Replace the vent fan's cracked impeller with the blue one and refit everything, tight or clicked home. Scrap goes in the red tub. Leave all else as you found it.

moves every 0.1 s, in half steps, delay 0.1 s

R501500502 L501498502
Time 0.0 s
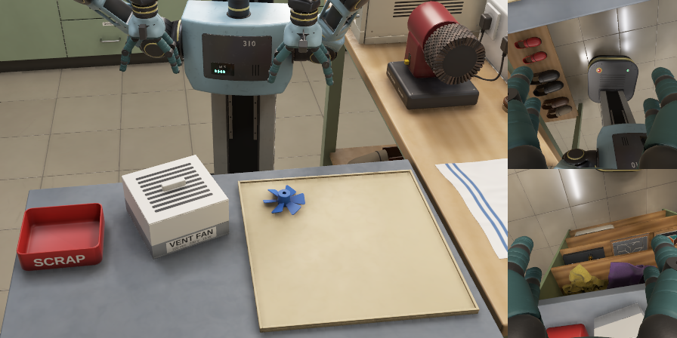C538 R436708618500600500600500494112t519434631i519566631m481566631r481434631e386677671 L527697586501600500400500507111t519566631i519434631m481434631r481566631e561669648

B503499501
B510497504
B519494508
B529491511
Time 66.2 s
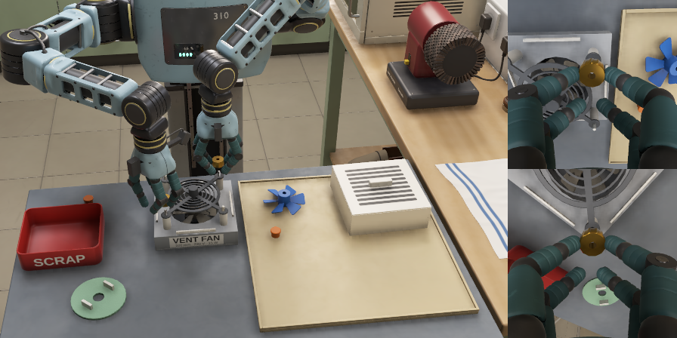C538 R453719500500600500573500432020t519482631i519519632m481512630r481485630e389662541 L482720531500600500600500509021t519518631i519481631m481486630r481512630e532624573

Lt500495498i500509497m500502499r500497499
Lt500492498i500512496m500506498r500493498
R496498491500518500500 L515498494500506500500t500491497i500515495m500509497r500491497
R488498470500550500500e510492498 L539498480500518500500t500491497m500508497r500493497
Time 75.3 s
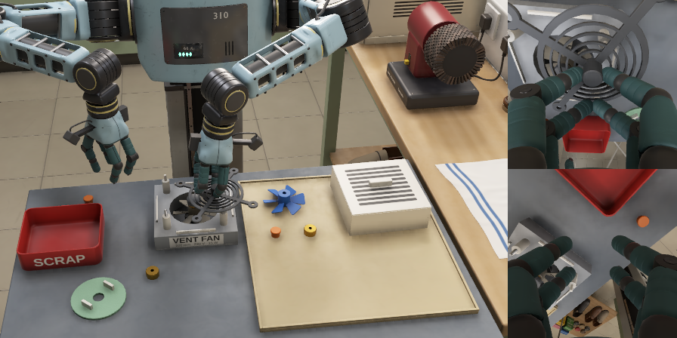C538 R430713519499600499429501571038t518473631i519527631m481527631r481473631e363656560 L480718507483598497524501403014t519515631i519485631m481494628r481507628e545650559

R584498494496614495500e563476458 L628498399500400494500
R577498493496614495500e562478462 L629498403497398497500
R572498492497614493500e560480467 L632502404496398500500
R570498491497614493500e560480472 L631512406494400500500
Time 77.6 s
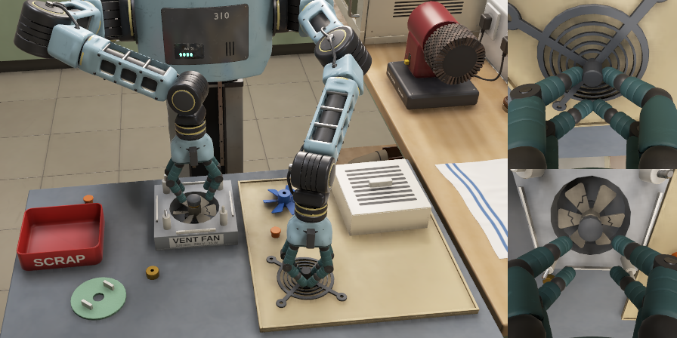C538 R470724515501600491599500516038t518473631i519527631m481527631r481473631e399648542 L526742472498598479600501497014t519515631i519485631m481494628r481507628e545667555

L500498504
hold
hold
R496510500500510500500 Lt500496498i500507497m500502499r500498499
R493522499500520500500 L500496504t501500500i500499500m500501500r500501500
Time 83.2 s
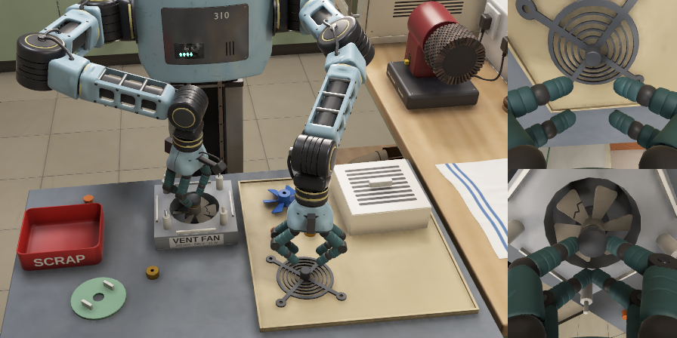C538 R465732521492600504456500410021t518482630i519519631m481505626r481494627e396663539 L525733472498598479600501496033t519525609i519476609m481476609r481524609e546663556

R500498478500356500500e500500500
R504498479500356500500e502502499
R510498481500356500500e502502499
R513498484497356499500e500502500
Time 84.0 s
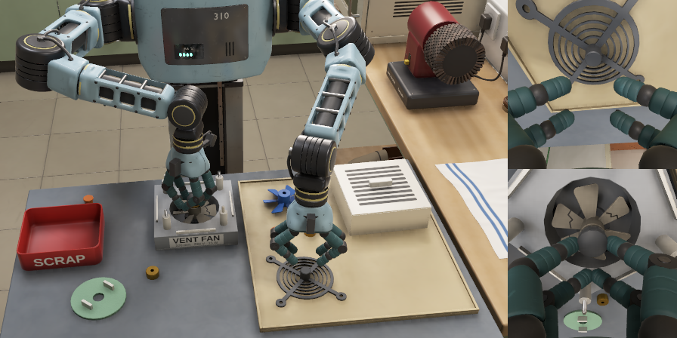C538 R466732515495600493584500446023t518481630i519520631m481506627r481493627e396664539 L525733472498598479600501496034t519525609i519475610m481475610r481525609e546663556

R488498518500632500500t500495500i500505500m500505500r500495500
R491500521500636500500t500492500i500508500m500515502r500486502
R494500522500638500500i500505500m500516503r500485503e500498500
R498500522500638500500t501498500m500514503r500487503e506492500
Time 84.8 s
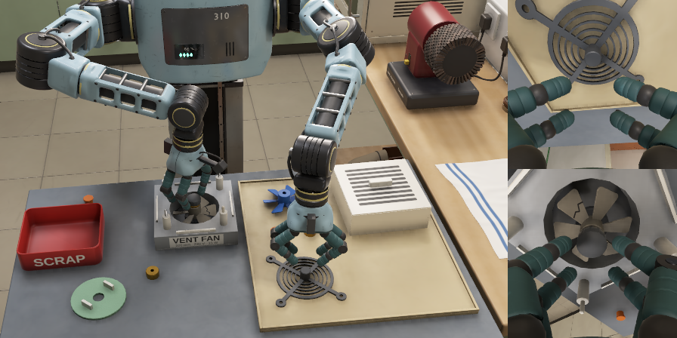C538 R465732522493600505442500418038t519473631i519527631m481526630r481474630e396663539 L525733472498598479600501496034t519525609i519475610m481475610r481525609e546663556

R516500513500638500500
R518500508500636500500e500496500
R519500505500636500500e504490500
R520498501500638500500
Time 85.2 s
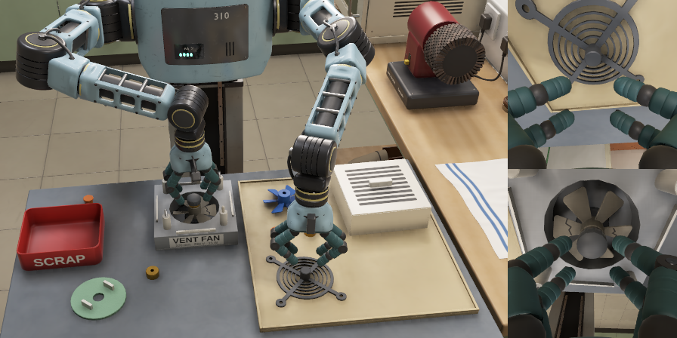C538 R468732523499600509401500488038t519473631i519527631m481527631r481473631e396663539 L525733472498598479600501496034t519525609i519475610m481475610r481525609e546663556

R518498497500638500500
R517498493500638500500
R515498490500636500500
R512498487500638500500
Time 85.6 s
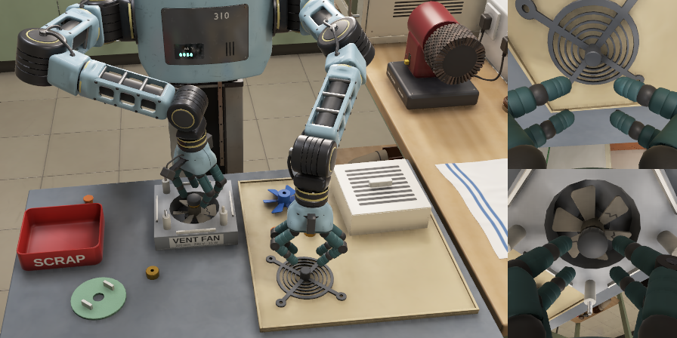C538 R472732522505600507425499566038t519473631i519527631m481527631r481473631e397661539 L525733472498598479600501496034t519525609i519475610m481475610r481525609e546663556

R509498484500638500500
R504500483500638500500e505482502
R500500483500636500500e508476503
R495498483498636501500
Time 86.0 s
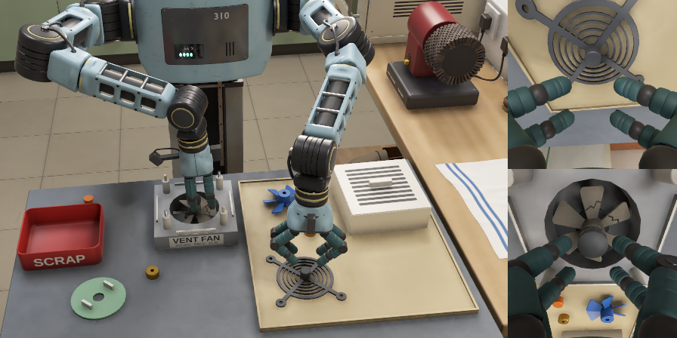C538 R473732519508600501498499600038t519473631i519527631m481527631r481473631e397659540 L525733472498598479600501496034t519525609i519475610m481475610r481525609e546663556

R493498483500638500500
R488498486500638500500
R486498486500638500500t500504500i500496500m500495500r500505500
R482500492500638500500
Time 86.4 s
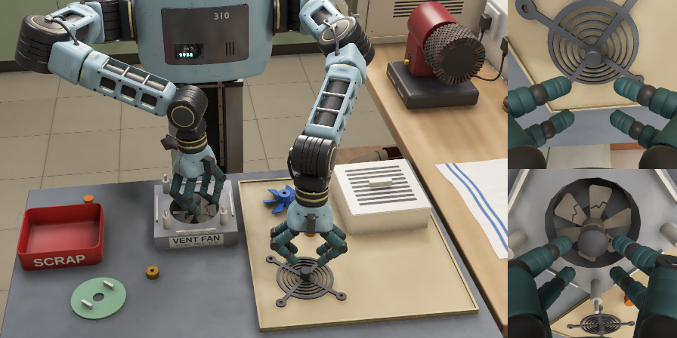C538 R472732516506600494573500568038t519473631i519527631m481527631r481473631e399655540 L525733472498598479600501496034t519525609i519475610m481475610r481525609e546663556

R483500494500630500500t500504500i500496500m500495500r500505500
R487498499500590500500t500504500i500496500m500495500r500505500
R494498500500546500500t500504500i500496500r500504500
Rt499500500i500499500m500499500r500501500
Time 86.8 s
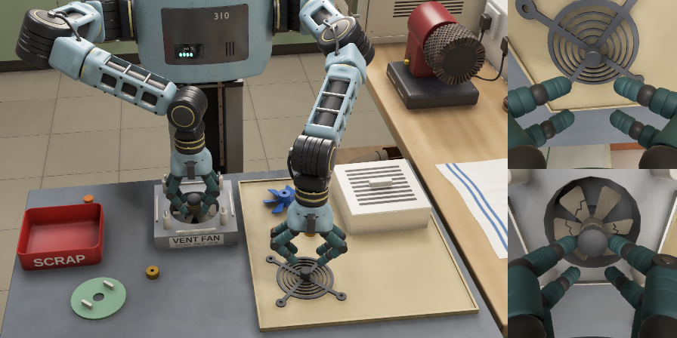C538 R469732514501600492600500506027t519479631i519522631m481521631r481479631e400652541 L525733472498598479600501496034t519525609i519475610m481475610r481525609e546663556

Rt500506498i500491497m500491497r500510497
Rt500514495i500479492m500479491r500521491
R499500503498492501500t500519492i500471487m500472486r500528486
R506498504498454501500t500516494i500475489m500482491r500518491
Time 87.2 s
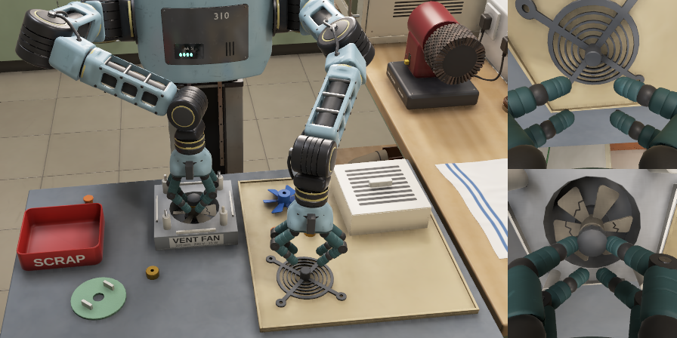C538 R469732514500600492600500504022t519481630i519519630m481507626r481493626e400652541 L525733472498598479600501496034t519525609i519475610m481475610r481525609e546663556

R512498508500410500500i500476490m500489495r500511495
R517498510500378500500t500514495i500478491m500491496r500509496e492516497
R516498513500366500500t500514496m500492497e494518496
R513496516500362500500t500513496i500480492r500508497e492518497
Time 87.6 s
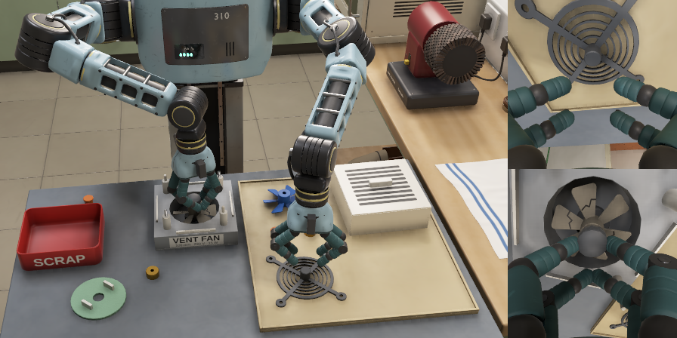C538 R471732515504600493584500554021t519481630i519519630m481506626r481494626e399654540 L525733472498598479600501496034t519525609i519475610m481475610r481525609e546663556

R510498520500362500500t500512496m500493497r500506497e494520496
R506498521500362500500t500510497i500484495m500496499r500503499e492522497
R501498523500362500500t500507498i500488496m500500501r500500501e499518496
R496498523500362500500t500505499i500490497m500503501r500497501
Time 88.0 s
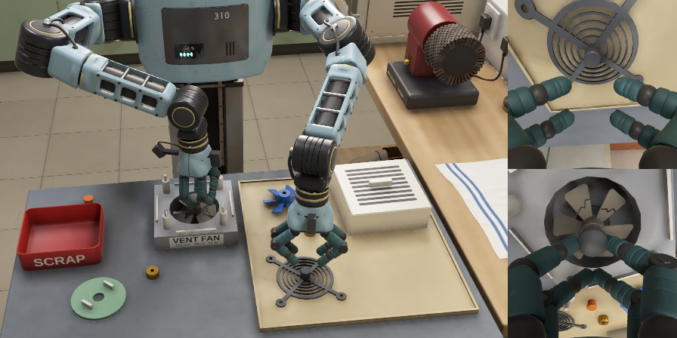C538 R473732518508600499517500599022t519481630i519519631m481506627r481494627e398657540 L526733472498598479600501496034t519525609i519475610m481475610r481525609e546663556

R494498522500362500500t500504499i500493498m500504501r500496501
R489498520500362500500t500503500i500494499m500505502r500495502
R485498517500362500500t500502500i500496499m500505502r500495502
R482500514500362500500
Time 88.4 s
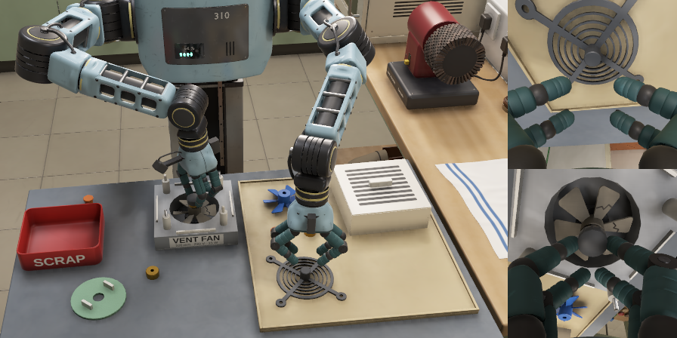C538 R472732522506600505438500578023t519480631i519520631m481511629r481489629e397660539 L526733472498598479600501496034t519525609i519475610m481475610r481525609e546663556

R480500510500362500500i500496499m500503501r500497501
R479500506500362500500t500502499i500497499m500503500r500497500
R477500503500362500500t500501499e502504499
R478500498500362500500m500502500r500498500
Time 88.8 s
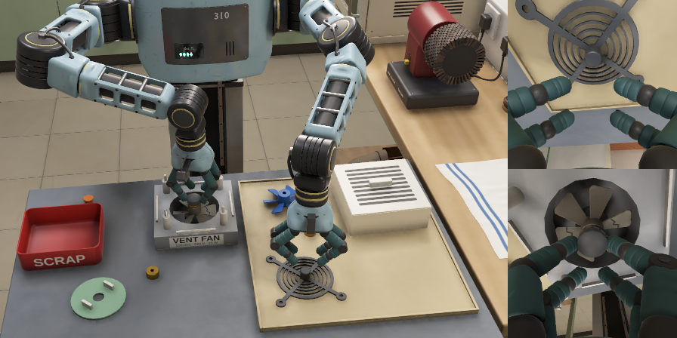C538 R469732524500600509400500506024t519480631i519520631m481515630r481486630e396662539 L525733472498598479600501496034t519525609i519475610m481475610r481525609e546663556

R481500495500362500500t500505499i500493498m500497499r500503499
R484498491500362500500t500509497i500487496m500491497r500509497
R485498489500362500500t500514496i500481493m500485494r500516494
R488498486500362500500i500480492m500487494
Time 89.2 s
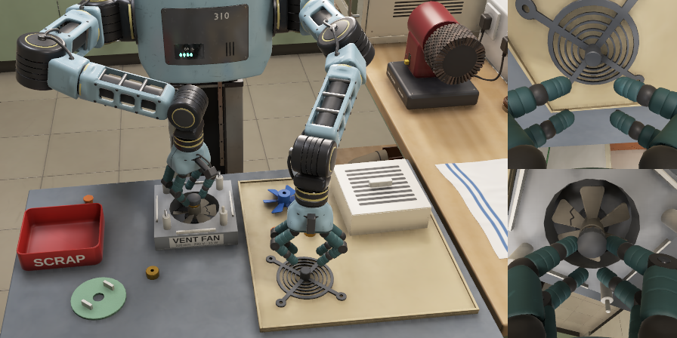C538 R466732522494600506429500430023t519480631i519519631m481510628r481490628e396663539 L525733472498598479600501496034t519525609i519475610m481475610r481525609e546663556

R491498484500364500500t500512496i501482493m500493497r500507497e502500499
R495498483500364500500t500509497i501487495m500499500r500501500e500498500
R499498481498362501500t500507498i501490497m500502501r500498501e502500499
R503498481500362500500t500505499i501492498m500504502r500496502e502502499
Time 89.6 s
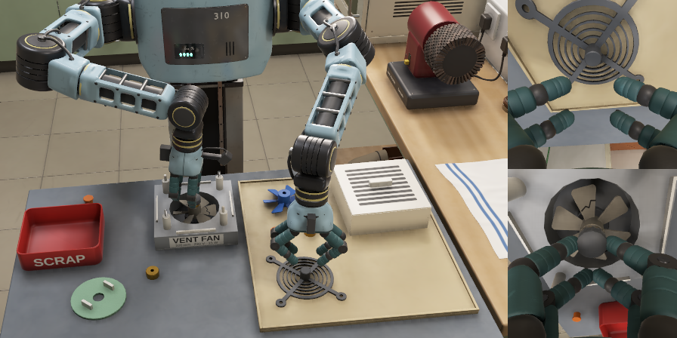C538 R464732519491600500504500400022t519481631i519519631m481507627r481494627e396663539 L526733472498598479600501496034t519525609i519475610m481475610r481525609e546663556

R508498482500362500500t500504499i501494498m500505502r500495502e500502500
R511500485500362500500t499503499i501495499m500505502r500495502e500502500
R513500488499378498500t500502499i501497499m500503501r500497501
R504500499500456500500t500501500i500499500m500499500r500501500
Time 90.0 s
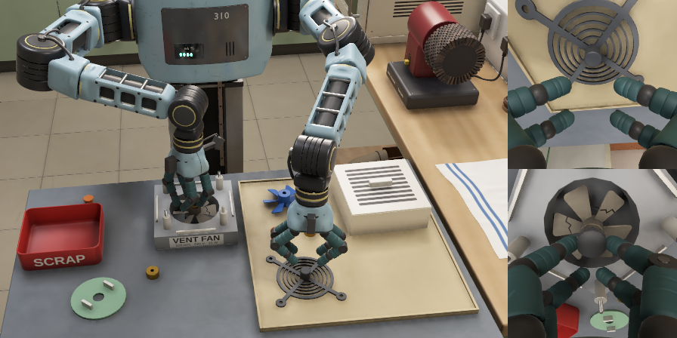C538 R466732516494600494577500436024t519480631i519520631m481512629r481489629e396664539 L525733472498598479600501496034t519525609i519475610m481475610r481525609e546663556

R494500507500544500500t500499500i500501500m500498499r500502499
R488500513500608500500t500497500i500503500m500501499r500499499
R488498518500632500500t500495500i500505500m500504500r500496500
R491498521500638500500t500493500i500506500m500512501r500487501
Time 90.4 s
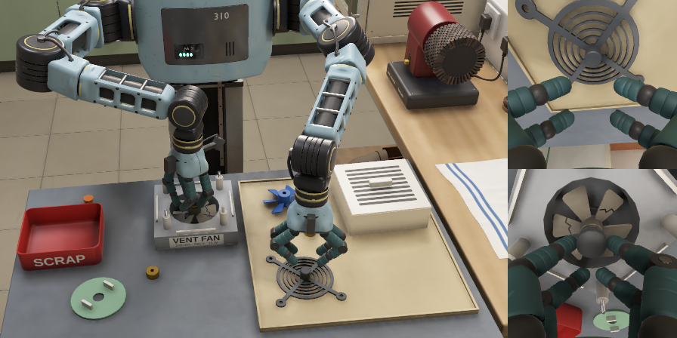C538 R465732516493600495560500420028t519477631i519522631m481512629r481489629e396664539 L525733472498598479600501496034t519525609i519475610m481475610r481525609e546663556

R494498522500638500500t500496500m500513502r500487502e500496500
R498500522500638500500r500489502e506492500
R502498521500636500500m500506501r500493501
R508500520500636500500
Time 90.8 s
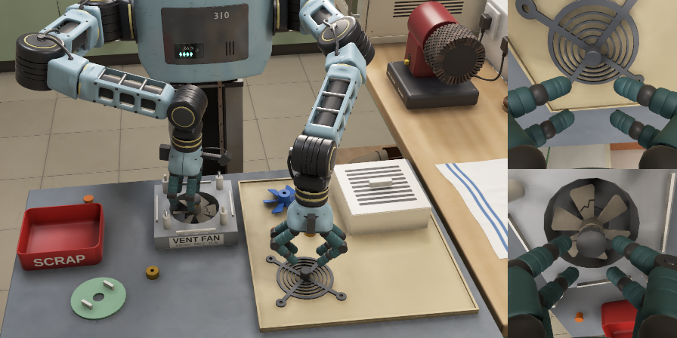C538 R464732520492600502480500402038t519472631i519527631m481524630r481476631e396663539 L525733472498598479600501496034t519525609i519475610m481475610r481525609e546663556

R512498519500638500500m500502501
R515498516500638500500
R516498513500638500500
R519500510500638500500
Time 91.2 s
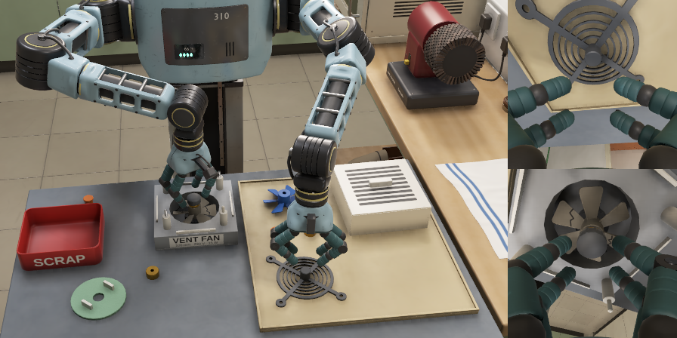C538 R466732523496600507414500449038t519472631i519527631m481527631r481473631e396663539 L525733472498598479600501496034t519525609i519475610m481475610r481525609e546663556

R519500505500638500500e504490500
R520500501500638500500
R518498497500636500500
R517498493500636500500
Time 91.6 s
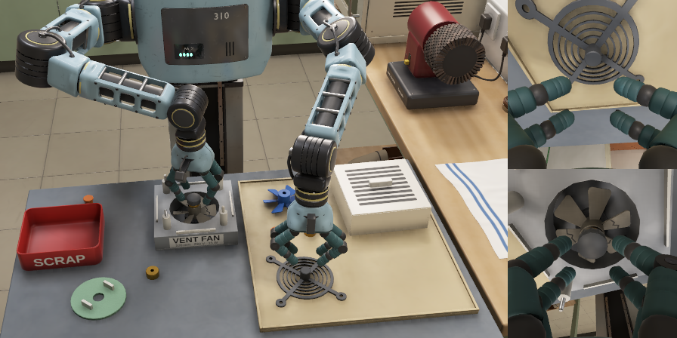C538 R470732523502600508404500530038t519472631i519527631m481527631r481473631e397662539 L525733472498598479600501496034t519525609i519475610m481475610r481525609e546663556

R515498490500636500500
R512498487500638500500
R509498484499638498500e505482502
R504498483499638498500
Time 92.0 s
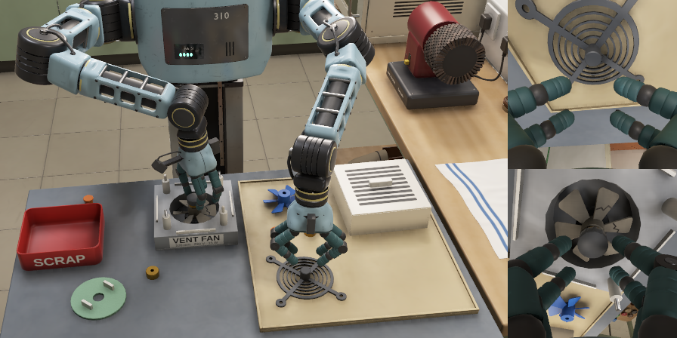C538 R473732521507600504458500591038t519472631i519527631m481527631r481473631e397660539 L525733472498598479600501496034t519525609i519475610m481475610r481525609e546663556

R499500481500638500500
R495500483500638500500
R493500481500638500500
R490498485500638500500
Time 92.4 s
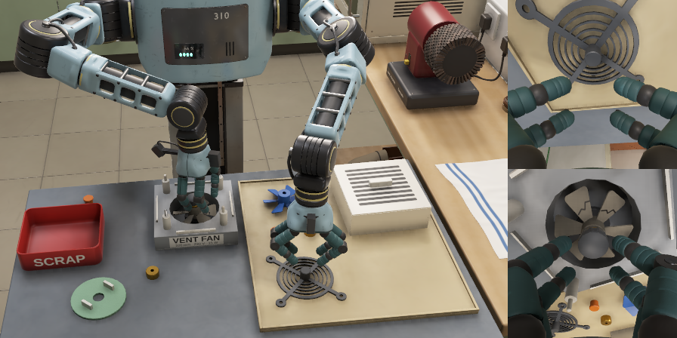C538 R473732517507600497539500592038t519472631i519527631m481527631r481473631e398657540 L525733472498598479600501496034t519525609i519475610m481475610r481525609e546663556

R485498489500638500500t500505500i500494500m500494500r500505500e510482503
R482498492500636500500e510478504
R481498497500630500500t500505500i500494500m500494500
R487498499500590500500t500505500i500495500m500496500r500505500
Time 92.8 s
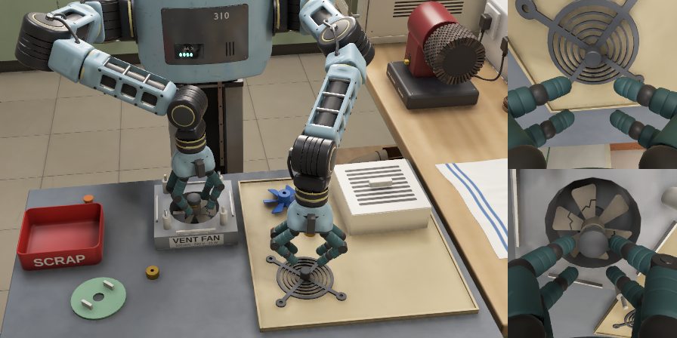C538 R470732515503600492594500533030t519477631i519523631m481522631r481477631e399653541 L525733472498598479600501496034t519525609i519475610m481475610r481525609e546663556

R494498500500546500500t500502500i500497499m500497499r500502500
Rt500505499i500491497m500491497r500508498
Rt500509497i500484494m500485494r500514495
Rt500512495i500481492m500482493r500517493
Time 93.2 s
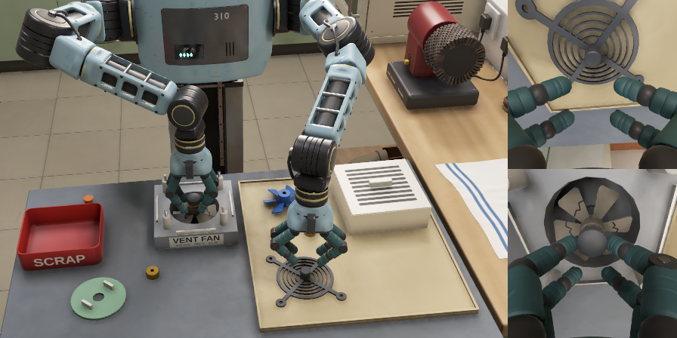C538 R469732514500600492600500503023t519480631i519520631m481515630r481483630e400652541 L525733472498598479600501496034t519525609i519475610m481475610r481525609e546663556

R501498502500492500500m500488495r500512495
R506498504500454500500t500512496i500481493m500493498r500507498
R511498506500410500500t500511497i500482494m500496499r500504499
R515498511500378500500
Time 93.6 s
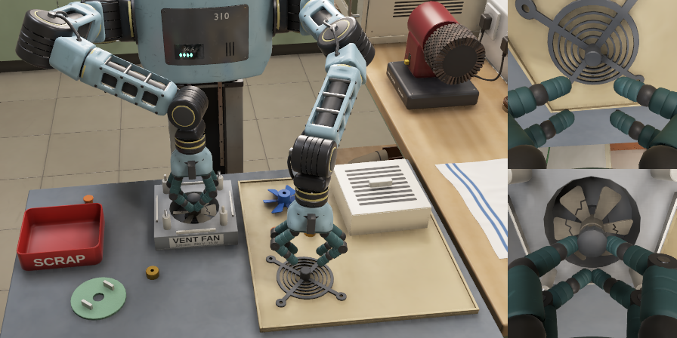C538 R470732514501600492598500518021t519481630i519519631m481505626r481493627e400652541 L525733472498598479600501496034t519525609i519475610m481475610r481525609e546663556

R516498513500366500500t500509498i500485495m500499500r500502500
R513498516500362500500t500506498i500488496m500502501r500498501
R510498520500362500500t500505499i500491498m500504502r500496502e492518497
R506498521499362498500t499503499i500493498m500505502r500495502e497514497
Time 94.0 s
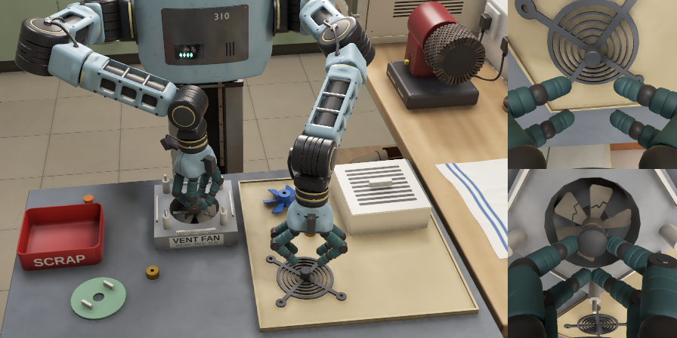C538 R473732517507600496555500583022t519481631i519519631m481507627r481491628e398656540 L526733472498598479600501496034t519525609i519475610m481475610r481525609e546663556

R503498523499362498500i500494498m500506502r500494502
R498498522500362500500t500502499r500495501
R494500522500362500500i500495499m500504501r500496501
R490500519500362500500
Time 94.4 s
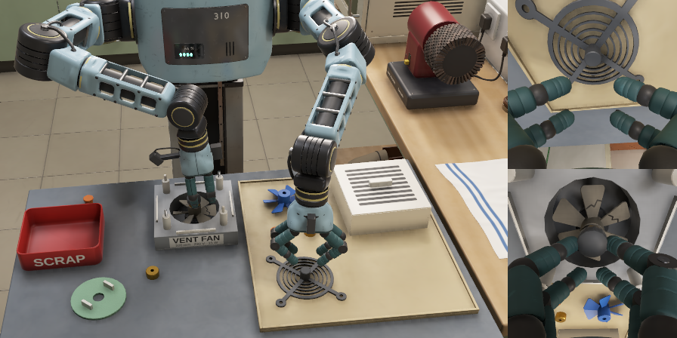C538 R473732520508600502475500597023t519480631i519520631m481512629r481485630e397658540 L525733472498598479600501496034t519525609i519475610m481475610r481525609e546663556

R485498517500362500500t500505499i500491498m500497499r500503499
R484498513500362500500t500508498i500485495m500492497r500508497
R480498510500362500500t500509497i500484494m500491496r500510496e497510499
R479500506499362498500t500508497i500487495m500495498r500505498e502504499
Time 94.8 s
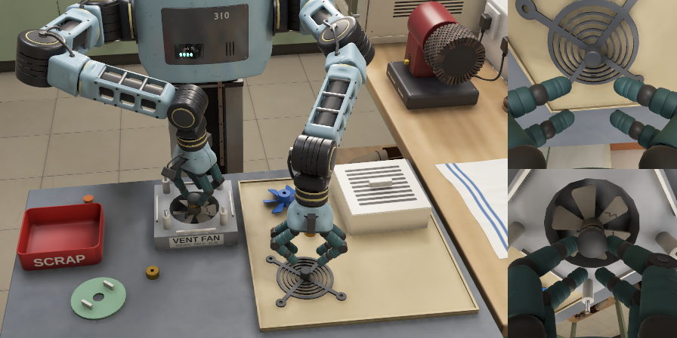C538 R471732523503600508411499546022t519481631i519519631m481509628r481489628e397662539 L525733472498598479600501496034t519525609i519475610m481475610r481525609e546663556

R479498502499362498500t500506499i500490497m500501501r500499501
R480498499498362501500t500504499i500493498m500505502r500495502
R481498495498362501500t500503499i500494498m500506502r500494502
R483500490500362500500t500503499i500495499m500505502r500494502
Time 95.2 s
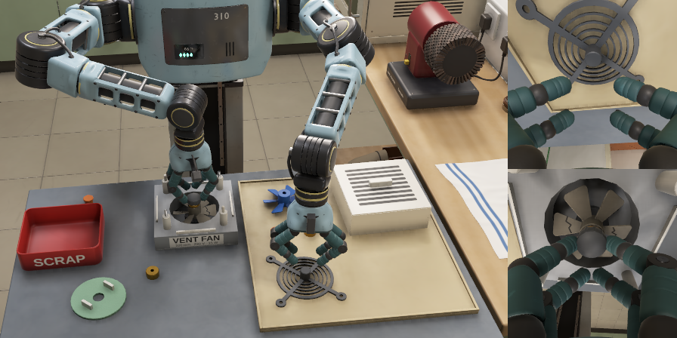C538 R467732523497600508406500465023t519480631i519519631m481509628r481489629e396662539 L525733472498598479600501496034t519525609i519475610m481475610r481525609e546663556

R486500486500362500500i500496499m500504502
R490498485500362500500t500505499i500494498m500501500r500499500
R491498484500364500500t500506498i500491497m500497499r500503499e502498499
R495500483500364500500t500507498m500496498
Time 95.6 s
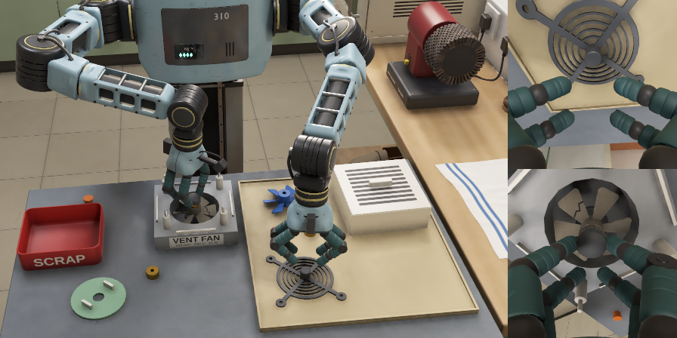C538 R465732521492600503464500407023t519480631i519519631m481513630r481485630e396664539 L525733472498598479600501496034t519525609i519475610m481475610r481525609e546663556

R500500483498362501500t500506498m500497499r500503499
R504498483498362501500
R509498484500362500500
R512498487500362500500
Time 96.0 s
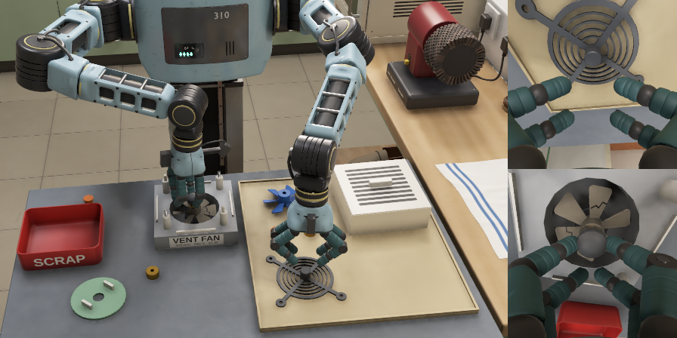C538 R465732517492600496544500410022t519480631i519519631m481509628r481488629e396664539 L525733472498598479600501496034t519525609i519475610m481475610r481525609e546663556

R513498488500378500500t500504499i500494498m500501500r500499500
R504498499500458500500t500501500i500498500m500501500r500499500e500500500
R494498507500548500500t500499500i500501500
R488498513500614500500t500497500i500503500m500503500r500497500
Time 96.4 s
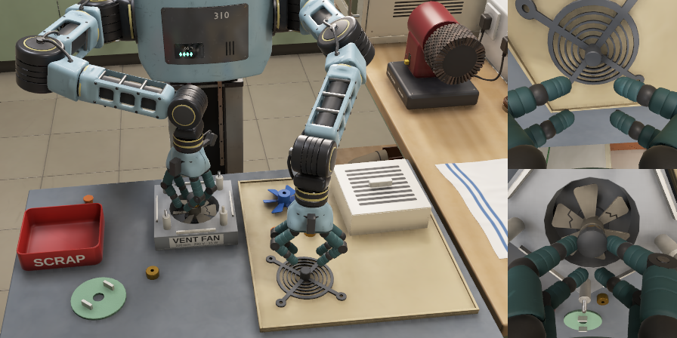C538 R466732515495600493584500445024t519480631i519520631m481510628r481488629e396665539 L525733472498598479600501496034t519525609i519475610m481475610r481525609e546663556

R488500518500638500500t500495500i500505500m500505501r500495501e504494500
R491500521500644500500t500492500i500507500m500513502r500489502
R496500523500644500500m500513502r500489502
R501498523500644500500t500498500i500503499m500511501r500491501
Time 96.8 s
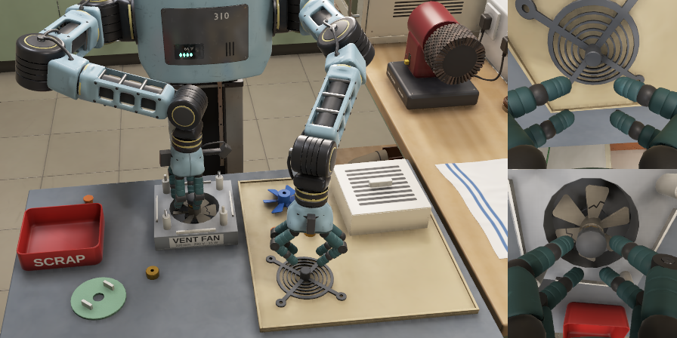C538 R464732518492600499518500402037t519473631i519526632m481518630r481481630e396664539 L525733472498598479600501496034t519525609i519475610m481475610r481525609e546663556

R505498524500644500500m500506501
R508498520500644500500
R512500519500644500500m500502500r500498500e500498500
R515500516500644500500e506490500
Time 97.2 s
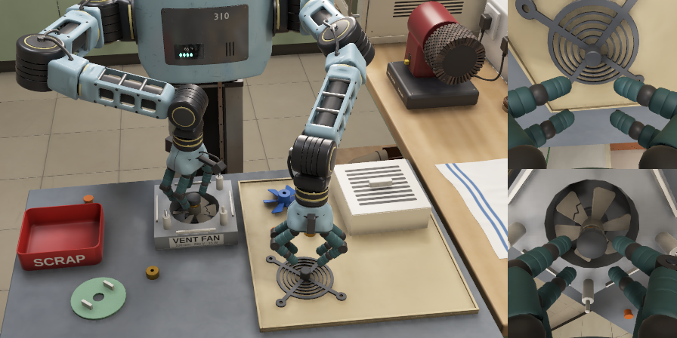C538 R465732522494600505436500423039t519472631i519527631m481526631r481474631e396664539 L525733472498598479600501496034t519525609i519475610m481475610r481525609e546663556

R518500512500644500500m500501500
R520498507500644500500
R520498503500644500500
R520498496500644500500
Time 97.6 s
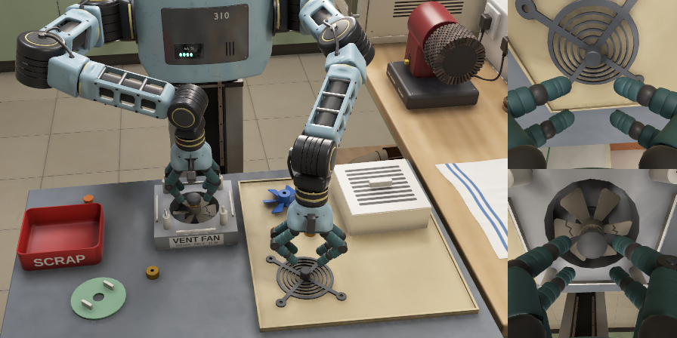C538 R469732524500600508400500500039t519472631i519527631m481527631r481473631e396662539 L525733472498598479600501496034t519525609i519475610m481475610r481525609e546663556

R519498494500644500500
R515498490500644500500e503488501
R514500486499644498500t500505500i500496500m500496500r500504500e507482501
R509500484499644498500
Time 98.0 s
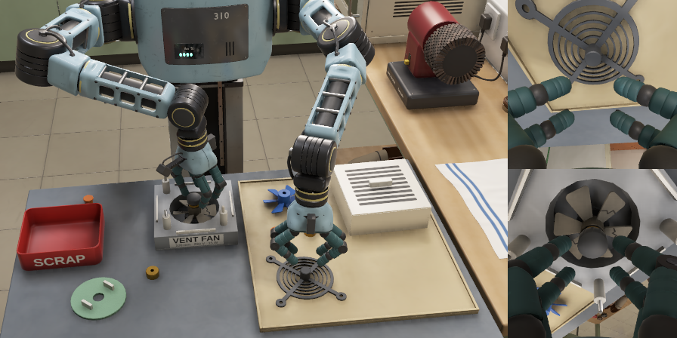C538 R472732522506600505436500577039t519472631i519527631m481527631r481473631e397661539 L525733472498598479600501496034t519525609i519475610m481475610r481525609e546663556

R507498484499636498500t500505500i500496500m500496500r500504500
R502498488500594500500t500505500i500496500m500496500r500504500
R500498496500548500500t500504500i500496500m500496500r500504500
Ri500496500m500496500r500504500
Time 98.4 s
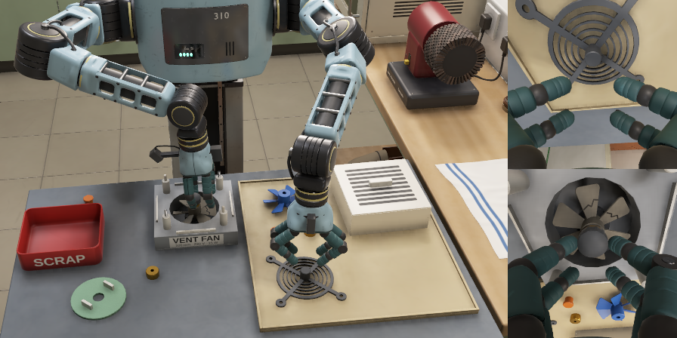C538 R473732519508600500503500600027t519479631i519522631m481522631r481478631e397658540 L525733472498598479600501496034t519525609i519475610m481475610r481525609e546663556

Ri500498500r500502500
Rt500507497i500491497m500491497r500508497
R499500503500492500500t500512495i500484494m500485494r500515494
R499500509500452500500t500513495i500482493m500485493r500516493
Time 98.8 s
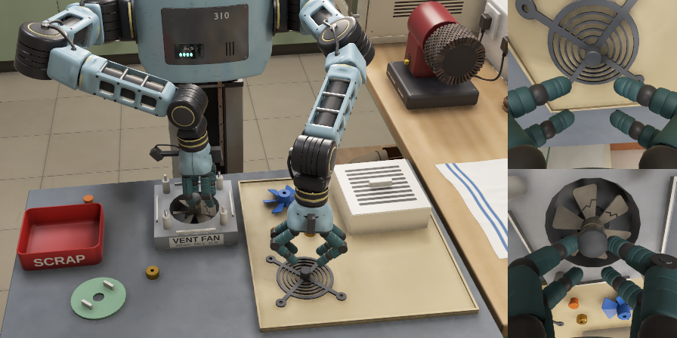C538 R473732519508600499506500600023t519481630i519520630m481515629r481484629e397658540 L525733472498598479600501496034t519525609i519475610m481475610r481525609e546663556

R496498517500406500500t500513496i500481493m500489495r500512496
R493498520500372500500m500494498r500506498
R489498520500360500500r500504499
R484498519500356500500t500512496i500482494m500496499r500503499
